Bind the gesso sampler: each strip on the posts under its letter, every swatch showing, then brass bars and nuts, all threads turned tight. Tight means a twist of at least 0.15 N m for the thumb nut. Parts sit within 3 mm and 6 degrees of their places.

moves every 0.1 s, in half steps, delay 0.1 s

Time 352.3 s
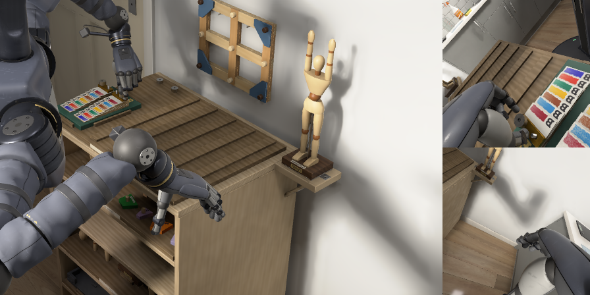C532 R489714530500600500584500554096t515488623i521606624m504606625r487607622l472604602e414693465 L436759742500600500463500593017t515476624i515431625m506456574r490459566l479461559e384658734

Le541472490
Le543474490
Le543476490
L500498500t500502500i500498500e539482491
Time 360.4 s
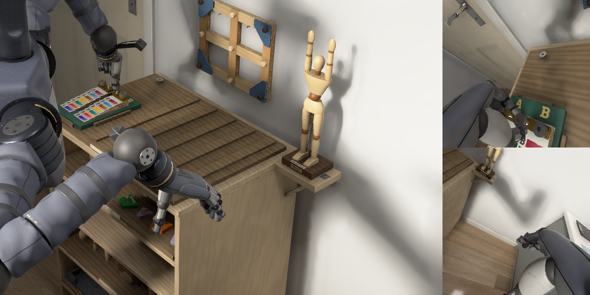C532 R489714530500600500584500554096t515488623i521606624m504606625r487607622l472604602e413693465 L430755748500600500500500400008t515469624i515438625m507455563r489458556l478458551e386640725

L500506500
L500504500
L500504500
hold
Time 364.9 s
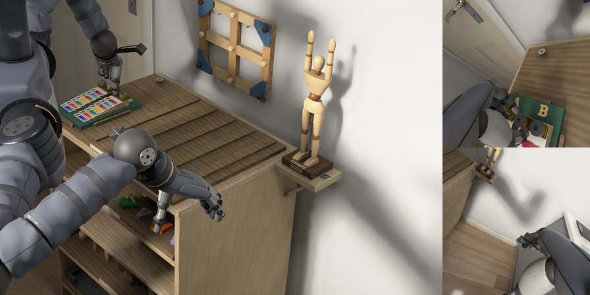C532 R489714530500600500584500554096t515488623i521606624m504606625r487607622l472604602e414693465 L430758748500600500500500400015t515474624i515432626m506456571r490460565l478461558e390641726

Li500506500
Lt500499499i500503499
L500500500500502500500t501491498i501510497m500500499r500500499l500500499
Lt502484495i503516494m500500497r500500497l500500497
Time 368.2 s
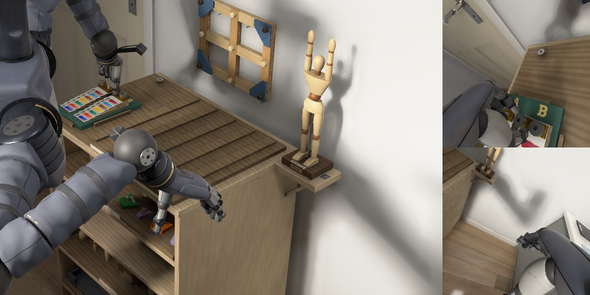C532 R489714530500600500584500554096t515488623i521606624m504606625r487607622l472604602e414693465 L430758748500600500500500400015t515474624i515432625m506457568r490459562l478461556e389642726

Lt500498500i500503500m500500506r500501504l501500503
Lt500491500i501509500
L501500502500502500500t500496499i501504499m500499503
Lt500501500i500501500m500499501
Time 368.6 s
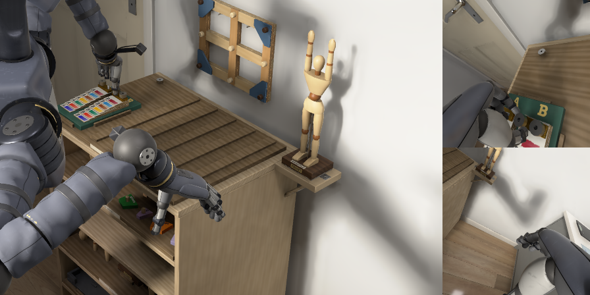C532 R489714530500600500584500554096t515488623i521606624m504606625r487607622l472604602e414693465 L430758748500600500500500400009t515470624i515437625m506457574r490460566l479461559e389642726

L500500500500502500500t501495499i501506499
L500500500t501487497i502513497m500500497r500500497l500500498
L500500500500506500500t502480494i503519493
L501498502500542500500m500500497r500500497l501500497
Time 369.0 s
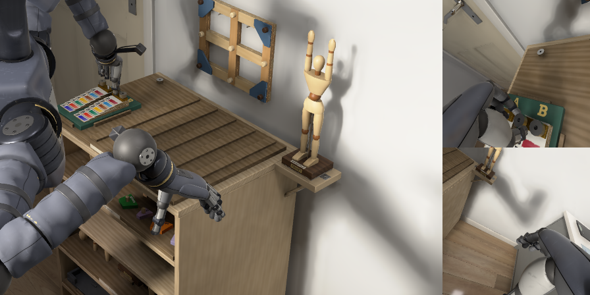C532 R489714530500600500584500554096t515488623i521606624m504606625r487607622l472604602e414693465 L430758748500600500498500400008t515470624i516439625m507456572r490460564l479461558e389641726

L502498501500584500500t502480494i503519493m500500497r500500497l501499497e454486486
L502498501500606500500i503518494m500500497r500500497
L502498499499610498500m500500497r500500497l500500498
L502500499501608498500m500500497r500499497l500500498
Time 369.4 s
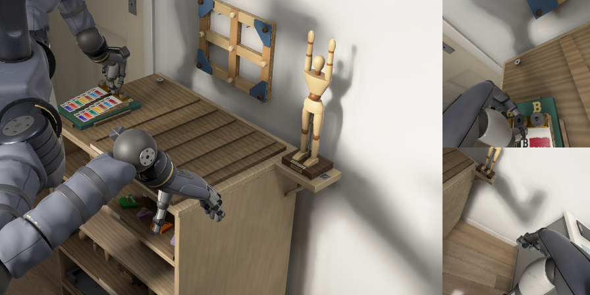C532 R489714530500600500584500554096t515488623i521606624m504606625r487607622l472604602e414693465 L431758748500600500432500426008t516470624i515439625m507456568r490460560l479460555e374641724

L500500500502606499500
L499500498501606502500t501480493m500500497r500499498l500499498
L501500498500604500500
L502500499500574500500i504519492m500500497r500499498l500499498
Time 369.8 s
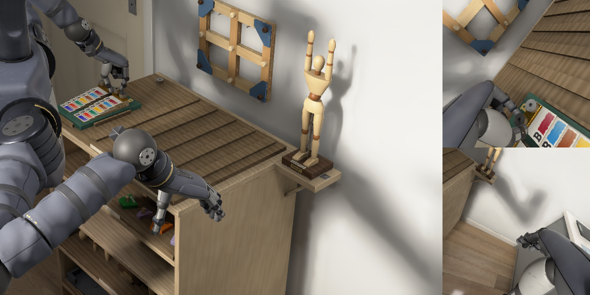C532 R489714530500600500584500554096t515488623i521606624m504606625r487607622l472604602e414693465 L431758748500600501401500487007t516469624i515439626m507456565r490459558l479460553e355655725

L500500500
L499500498498506501500
Lt500482494m500499499r499499499l500499500
hold
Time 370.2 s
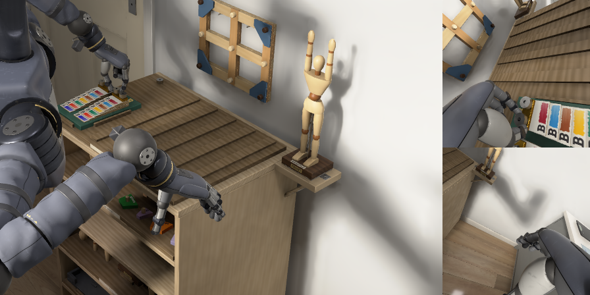C532 R489714530500600500584500554096t515488623i521606624m504606625r487607622l472604602e414693465 L431758748500600500401500511007t515469624i518438625m507456563r490458556l478459551e354659726

Lt501483495i501518494
Lt501493498i500508498
L500500500500498500500t501500500i501500500m500501500r501501500l500501500
L500500500500472500500t501502500i501499500
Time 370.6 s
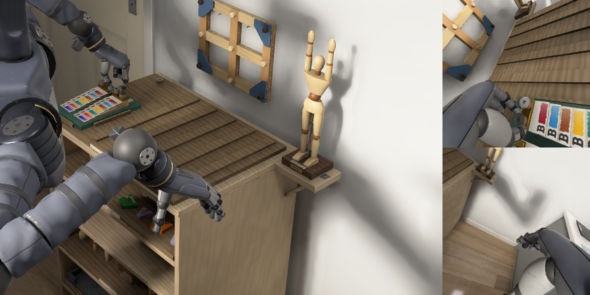C532 R489714530500600500584500554096t515488623i521606624m504606625r487607622l472604602e414693465 L431758748500600500401500510008t515469624i517438626m507455562r490458556l478458551e354659726

L500500500500434500500t500503500i500497500
L500498500500412500500t500503500i500497500
L502498499500406500500
L502500499500404500500m500500502r500500501l501500501
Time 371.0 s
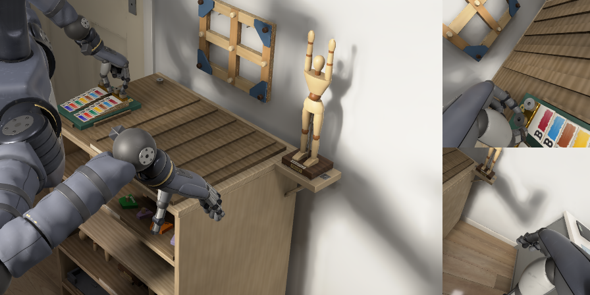C532 R489714530500600500584500554096t515488623i521606624m504606625r487607622l472604602e414693465 L430758748500600499408500461013t515473624i518434626m507456562r491459556l478459551e365645724

L501500502502398499500i498499500m500501506r500500504l501502503
L497500503502392501500r499499505l501501505
L496502501501390502500m500500506r499501506
L496502499501398502500m500500504l500500503e563512515
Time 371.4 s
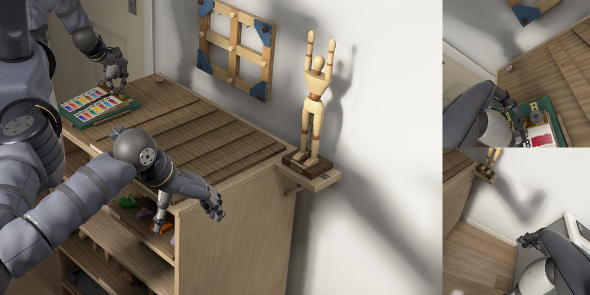C532 R489714530500600500584500554096t515488623i521606624m504606625r487607622l472604602e414693465 L431758748501600500462500407014t515474624i516433626m507457568r490458560l479460555e384640725

L498502499500436500500r500501503
L500500500500478500500m499500502r500500502l500500502
Lm499500502r500500502
Li499500499m500500502l500500502
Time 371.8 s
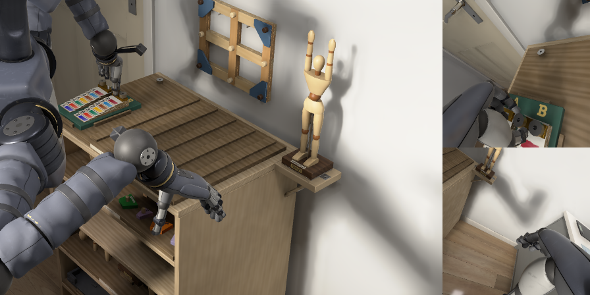C532 R489714530500600500584500554096t515488623i521606624m504606625r487607622l472604602e414693465 L430758748500600500500500400014t515474624i516433626m506457572r490460565l478461558e389642726

Lt500496500i499505499m500500502r500500501
Lt500495500l501500501
Li500504500
L498500501t501500500i500499500
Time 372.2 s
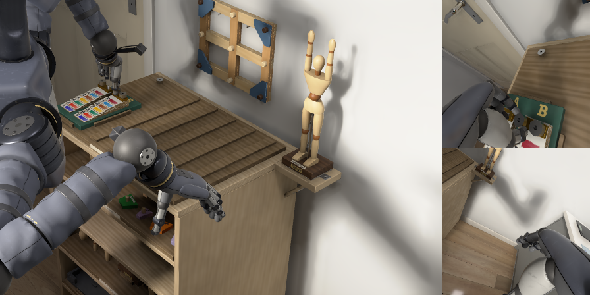C532 R489714530500600500584500554096t515488623i521606624m504606625r487607622l472604602e414693465 L430758748500600500500500400010t515471624i515436625m506457574r490460566l479461559e389642726

L498500501500502500500t501493498i501506498m500499499r500500499l500500499
Lt501485496i502514496m500500497r500500497l500500497
L501500502500510500500t502480494i503518494m500500497
L503500503500546500500t502481494m500500497r500500497l501500497
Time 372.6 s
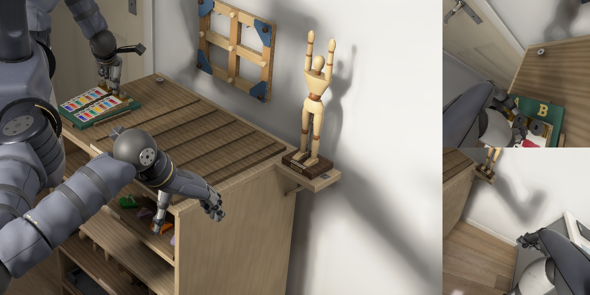C532 R489714530500600500584500554096t515488623i521606624m504606625r487607622l472604602e414693465 L430758748500600500498500400008t515470624i516438625m506457572r490460564l479460557e388642726

L503498503500588500500t502480493i502517494m500500497r500500497e454486486
L502498501500608500500m500500497l501499498
L502500501500610500500m500500497r500500497l500499498
L502500499499608498500i503516494m500500497l500500498
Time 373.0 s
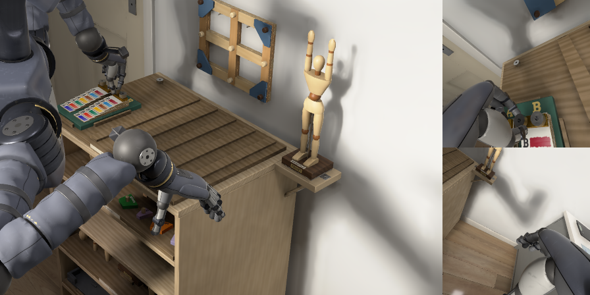C532 R489714530500600500584500554096t515488623i521606624m504606625r487607622l472604602e414693465 L431758748500600500439500421007t515470624i515439625m506457568r490460561l479460555e374641724

L500500500500608500500m500500497r500499497l500500498
L500500500500606500500
L500500500500602500500m500499498r500499498l500499498
L500500500500570500500
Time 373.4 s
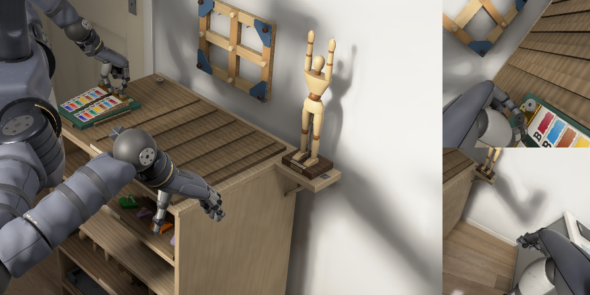C532 R489714530500600500584500554096t515488623i521606624m504606625r487607622l472604602e414693465 L431758748500600500401500489007t516469624i516438625m506456565r490459558l479460552e355656725

L500500500500528500500
Lm500499499r499499499l500499499
Lt500486496i502513496
Lt499492498i501508498r500499499
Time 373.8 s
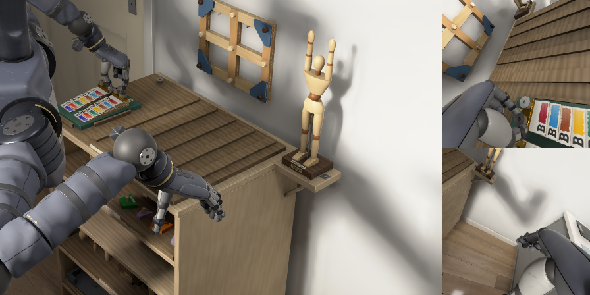C532 R489714529500600500584500554096t515488623i521606624m504606625r487607622l472604602e414693465 L431758748500600500401500511008t517469624i516438625m506455563r490458556l478458551e354658726

Lt499497499i500503499r501500500
L500500500500496500500t500500499i500500499m500501501l500501501
L500500500500464500500t500501500i500499500r500501501
L500500500500426500500t500502500i500498500
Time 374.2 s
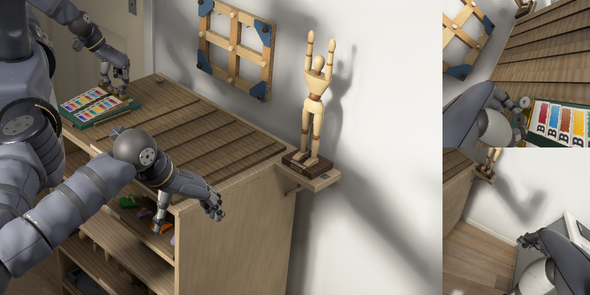C532 R489714530500600500584500554096t515488623i521606624m504606625r487607622l472604602e414693465 L431759749500600500400500500010t516471624i516436625m507455564r491458556l478459551e355656725

L499498498500404500500
L501498498500396500500
L502500499500394500500
L499502502500392500500t500501500i500499500m500500502r500501502l501500501
